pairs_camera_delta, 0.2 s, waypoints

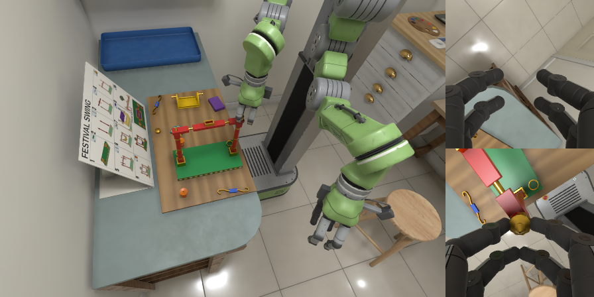R 75 -102 730, -8 55 83, 29 -79 54, 18, tips 18 -16 146, 18 18 146, -18 5 142, -18 -7 142. L 234 199 536, -13 79 60, -39 52 -76, 36, tips 18 26 147, 18 -26 146, -18 -26 146, -18 26 146. Base. Camera 813, 8 -54 -84

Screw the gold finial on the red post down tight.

R: position x=-4 y=+5 z=-4 rotation rx=-2.0 ry=+15.0 rz=+23.0 grip=-15 thumb thumb_x=+0 thumb_y=+11 thumb_z=-4 index index_x=+0 index_y=-16 index_z=-5 middle middle_x=+0 middle_y=-4 middle_z=-1 ring ring_x=+0 ring_y=+4 ring_z=-2 | L: position x=+0 y=+0 z=+0 grip=+1 thumb thumb_x=+0 thumb_y=+0 thumb_z=+0 index index_x=+0 index_y=-1 index_z=+0 middle middle_x=+0 middle_y=+0 middle_z=+0 ring ring_x=+0 ring_y=+0 ring_z=+0 | base forward=+0 left=+0 turn_left=+0.0
